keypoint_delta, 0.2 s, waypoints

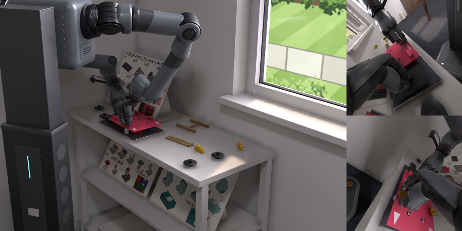R -203 785 2065, 1 100 -1, -56 1 83, 18, tips 17 29 123, 25 65 124, 6 64 124, -13 41 63. L -260 801 2238, 0 100 0, -63 0 77, 9, tips 17 -33 123, 24 -57 125, 6 -58 125, -14 -43 56. Base. Camera 849, 0 34 94, 100 0 0

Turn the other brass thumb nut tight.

R499499503492500513509500488t502517495i499491498m500492497r500500497 L499504501506500494495500507t502481494i499511496m500508497r500500500 B500500500
